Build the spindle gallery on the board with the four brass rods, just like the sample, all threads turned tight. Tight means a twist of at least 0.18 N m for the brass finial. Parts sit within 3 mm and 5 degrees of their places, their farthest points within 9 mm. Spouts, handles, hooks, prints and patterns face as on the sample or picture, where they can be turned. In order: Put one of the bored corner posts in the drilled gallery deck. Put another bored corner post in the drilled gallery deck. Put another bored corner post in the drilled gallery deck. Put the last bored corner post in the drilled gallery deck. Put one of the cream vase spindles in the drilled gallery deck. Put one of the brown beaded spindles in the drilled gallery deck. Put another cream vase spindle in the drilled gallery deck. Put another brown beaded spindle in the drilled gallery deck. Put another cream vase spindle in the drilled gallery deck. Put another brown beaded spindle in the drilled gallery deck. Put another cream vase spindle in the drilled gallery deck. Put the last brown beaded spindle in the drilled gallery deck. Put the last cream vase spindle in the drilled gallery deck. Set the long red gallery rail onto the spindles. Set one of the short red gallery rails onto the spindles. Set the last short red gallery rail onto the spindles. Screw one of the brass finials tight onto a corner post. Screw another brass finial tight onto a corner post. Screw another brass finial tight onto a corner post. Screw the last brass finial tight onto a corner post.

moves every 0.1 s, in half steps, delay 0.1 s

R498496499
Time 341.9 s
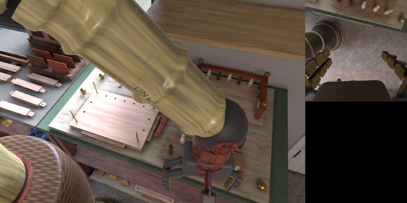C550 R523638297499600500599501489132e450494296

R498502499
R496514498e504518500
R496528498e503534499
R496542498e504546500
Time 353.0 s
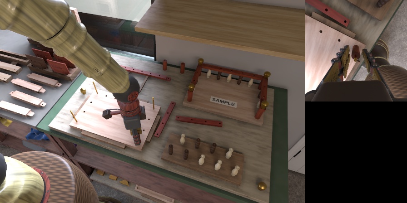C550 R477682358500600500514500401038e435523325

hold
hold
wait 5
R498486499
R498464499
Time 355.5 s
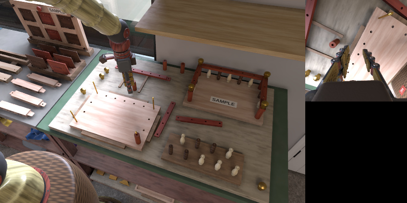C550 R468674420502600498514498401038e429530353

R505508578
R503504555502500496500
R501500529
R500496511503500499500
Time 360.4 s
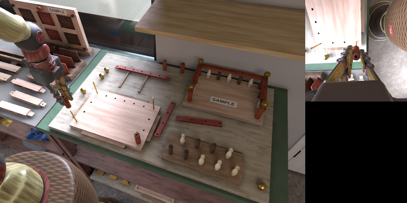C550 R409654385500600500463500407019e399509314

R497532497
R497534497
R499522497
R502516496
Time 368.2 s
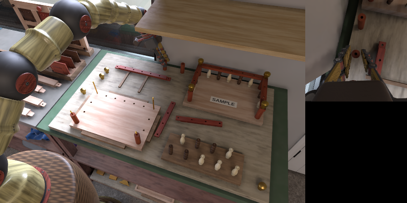C550 R509686472540591496489500401025e440576389

hold
R496494498
R493476497
R486454492500502500500
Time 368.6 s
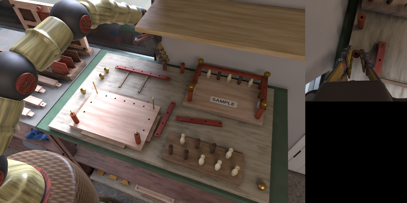C550 R509686472540591495489500401020e440576389

R460444477500504500500
R432450461500506500500
R412458451498508499500
R405464448498510499500
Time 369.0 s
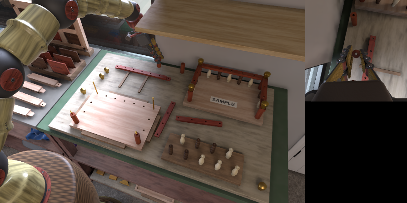C550 R499676467541591495486501401019e435564385

R403468447497510501500
R403468447499510502500
R402466444499510502500
R402466444497508501500
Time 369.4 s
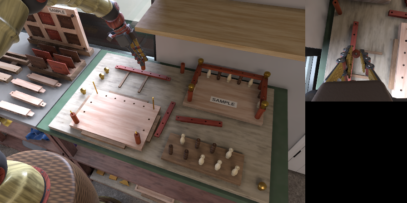C550 R478670456541591492479501402019e424549378

R401466446497508501500
R401468446497510501500
R403468447499510502500
R404468445499510502500
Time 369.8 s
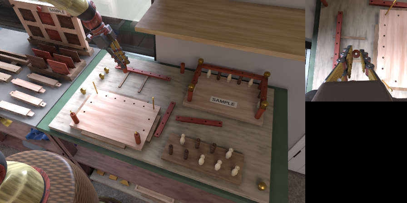C550 R457663444540591490473501404019e413538370

R403466447499510502500
R403468447497510501500
R410470450497510501500
R419472454499508502500
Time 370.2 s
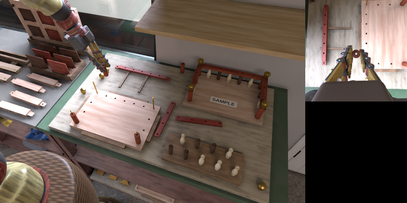C550 R436656433540591487467501406019e403529360

R441478465498506504500
R462486478
R482494491
R495496496500502500500
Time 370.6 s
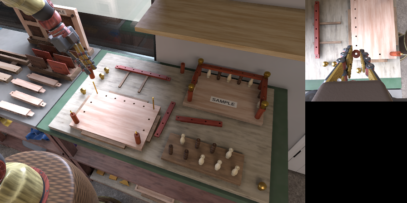C550 R425653427538591486464500407019e397525354

R501496498500502500500
hold
R501500498
R499516502497500501500
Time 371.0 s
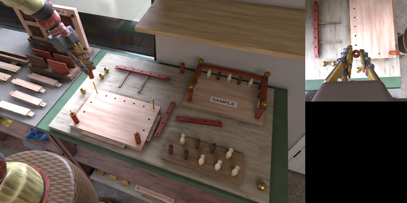C550 R424653427538591485463500407019e397525354

R496530505
R497532503
R500522500
R502516494
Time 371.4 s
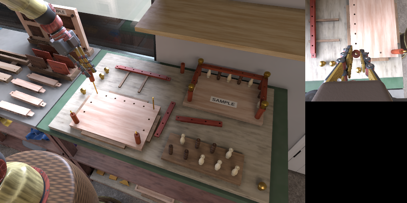C550 R423659428538591483463498407019e397528358

R502516494
R503532497
R503548499
R501566498
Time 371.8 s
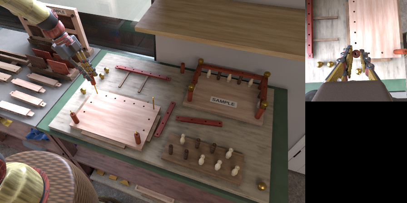C550 R424665427538591483463499407019e397530360

R500570500
R501560498
R502542496
R502520496
